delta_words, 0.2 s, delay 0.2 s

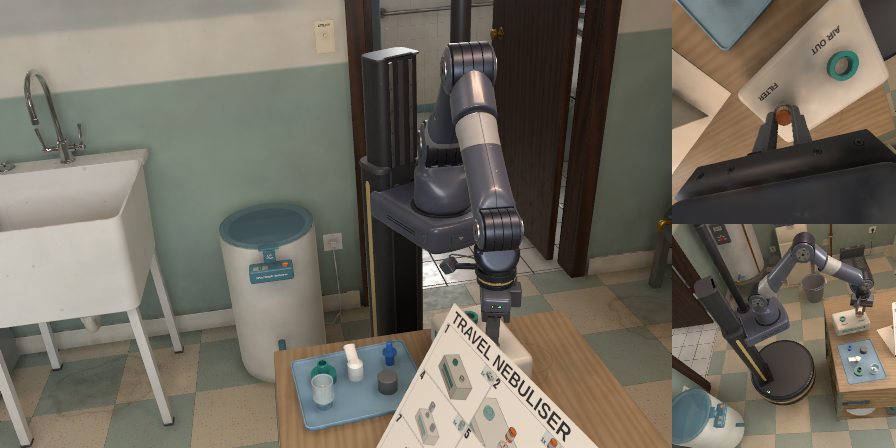R 235 730 905, 0 100 0, 17 0 99, 21. Base. Camera 834, -3 47 88, 100 7 0

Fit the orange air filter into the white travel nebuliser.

R left 1 down 9 tipaway 0 close 4 B500500500
